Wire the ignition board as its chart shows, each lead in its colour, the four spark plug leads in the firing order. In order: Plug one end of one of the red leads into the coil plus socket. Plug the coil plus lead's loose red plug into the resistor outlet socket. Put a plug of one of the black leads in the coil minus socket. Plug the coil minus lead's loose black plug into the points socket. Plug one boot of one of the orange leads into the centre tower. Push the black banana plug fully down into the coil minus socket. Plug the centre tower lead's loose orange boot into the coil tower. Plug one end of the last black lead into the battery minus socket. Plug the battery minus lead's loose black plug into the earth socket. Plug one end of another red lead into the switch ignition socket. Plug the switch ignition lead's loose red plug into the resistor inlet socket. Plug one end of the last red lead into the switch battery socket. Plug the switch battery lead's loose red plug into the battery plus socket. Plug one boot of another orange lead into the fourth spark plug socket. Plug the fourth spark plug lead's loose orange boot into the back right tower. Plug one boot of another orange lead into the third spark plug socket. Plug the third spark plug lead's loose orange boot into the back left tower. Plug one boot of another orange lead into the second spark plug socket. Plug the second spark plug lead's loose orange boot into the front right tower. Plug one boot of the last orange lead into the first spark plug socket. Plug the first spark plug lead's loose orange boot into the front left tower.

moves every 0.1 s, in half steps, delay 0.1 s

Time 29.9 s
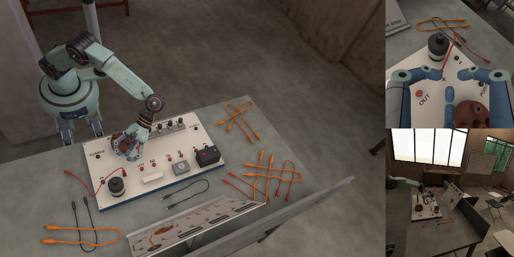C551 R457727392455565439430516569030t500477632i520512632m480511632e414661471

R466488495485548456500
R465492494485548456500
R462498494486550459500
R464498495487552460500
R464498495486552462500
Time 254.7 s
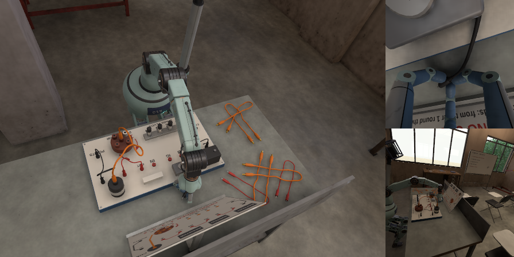C551 R525758370498600495592500460010t500484632i509507630m490507631e501678454

hold
hold
hold
hold
R500498500
R500496500
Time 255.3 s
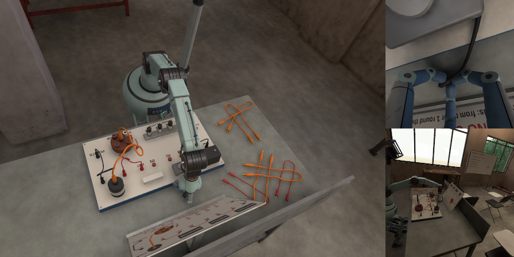C551 R525758370498600495592500460009t500485632i509507630m491507631e501678454

R500490500
R500484500
R500478500
R500476500
R500476500
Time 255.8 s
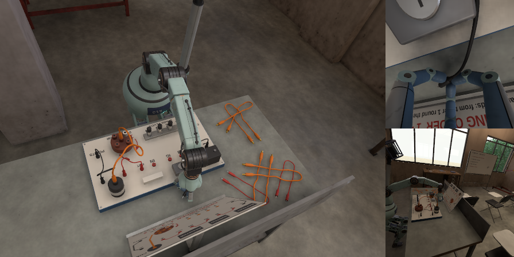C551 R525754370498600495592500460009t500485632i509507630m491507631e501677455

R500478500
R500484500
R500490500
hold
hold
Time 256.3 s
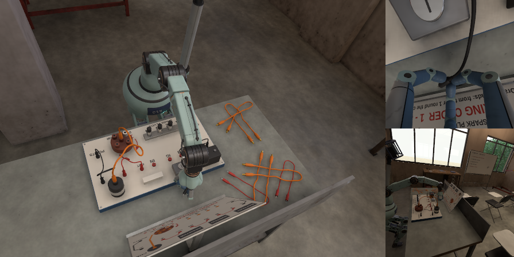C551 R525749370498600495592500460009t500485632i509507630m491507631e501676456

hold
R501490508500492503500t500507496i494495496m506494495
R502476517500484507500t500508495i493494495m507494494
R504458531498472513500m507493494
R505444544498462519500t500509496i494495496
R505428556500450523500
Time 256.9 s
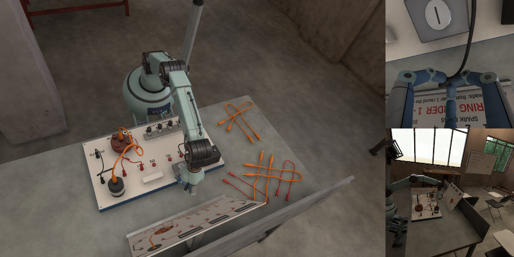C551 R525744374493600494596505472007t500485632i507506629m493507630e502670459

R506418565501442528500
R507414568500438530500
R508416569501438528500
R509428572504438528500
R508442576507438530500
